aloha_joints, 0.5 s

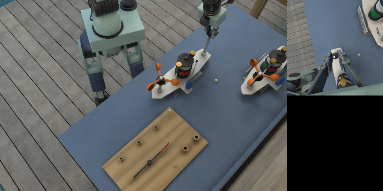R joints -7 21 54 111 -1 45 -58, 258 420 210, -13 31 -94, 91 42 1, 19. Torso joints 379. Base. Camera 867 -96 1004, -45 15 -88, 31 95 0
[-0.115, 0.367, 0.938, 1.936, -0.012, 0.789, -1.008, 0.14, 0.379, 0.000, 0.000, 0.000]

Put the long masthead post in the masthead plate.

[-0.114, 0.367, 0.938, 1.936, -0.011, 0.789, -1.009, 0.21, 0.379, 0.000, 0.000, 0.000]
